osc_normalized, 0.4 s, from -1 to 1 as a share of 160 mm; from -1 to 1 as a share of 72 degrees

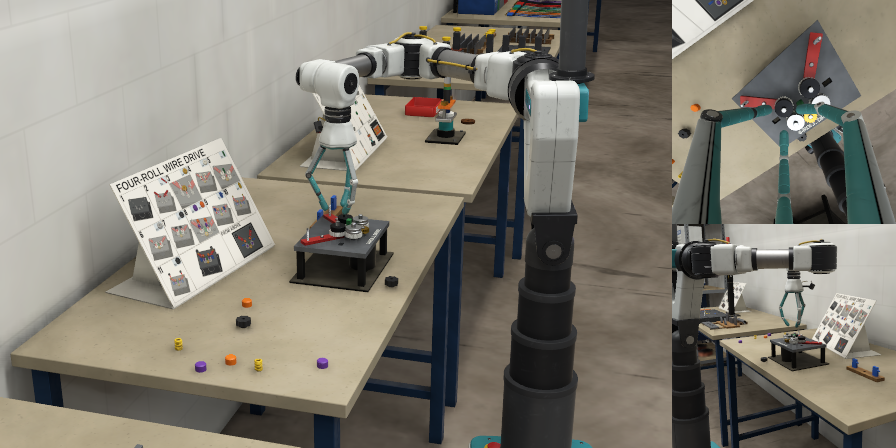R 471 -149 168, 1 0 -100, -99 -16 -1, 43, tips 0 -28 199, 24 14 199, -25 14 199. Base. Camera 264 1995 927, 9 -93 -35, -100 -10 -1

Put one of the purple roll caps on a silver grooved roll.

[0.000, -0.021, -0.004, 0.002, 0.000, 0.000, 0.50, 0.000, 0.000, 0.000, 0.000, 0.000, 0.000, 0.000, 0.000, 0.000, 0.090, 0.238, 0.000]
